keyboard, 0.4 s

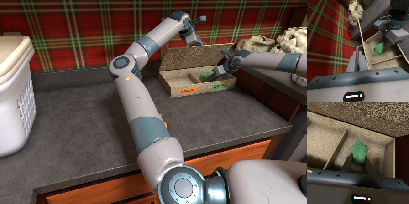R 345 499 996, -31 75 59, 88 0 47, 35. L 255 283 1004, 56 54 63, 22 64 -74, 9. Base. Camera 524, 1 55 83, 100 -2 0

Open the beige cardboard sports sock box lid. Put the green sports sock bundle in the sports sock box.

R> z40 L> x9
